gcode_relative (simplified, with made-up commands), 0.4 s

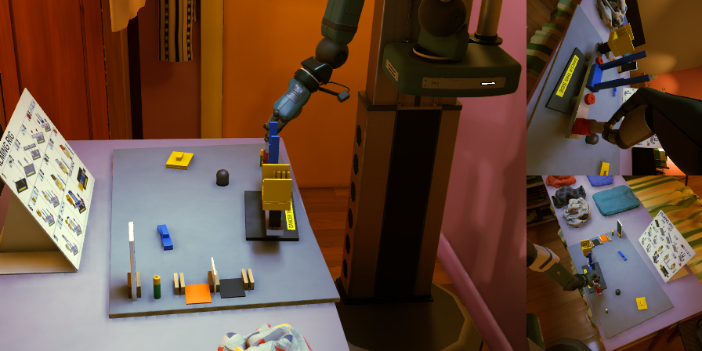R 225 -431 153, -27 -41 -87, 82 -58 2, 2, tips 16 34 124, 16 57 125, 6 45 63. Base. Camera 1824 -651 885, -88 11 -46, 11 99 4

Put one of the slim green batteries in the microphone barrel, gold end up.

G91 G1 X0.0 Y0.0 Z0.0 A0.0 B0.0 C0.0 S9.2
M100 (thumb) -1.2 -13.0 2.0
M100 (index) -2.1 12.9 2.1
